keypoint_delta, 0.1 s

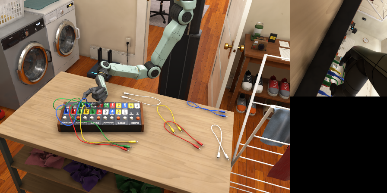R -256 904 1125, -64 23 -73, 75 -3 -66, 42, tips 19 14 144, 19 99 145, 7 52 89, -13 48 80. Base. Camera 993, 4 60 80, 100 -6 0

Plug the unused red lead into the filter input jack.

R526471505505507497499507504t500500500m500500500r500500500
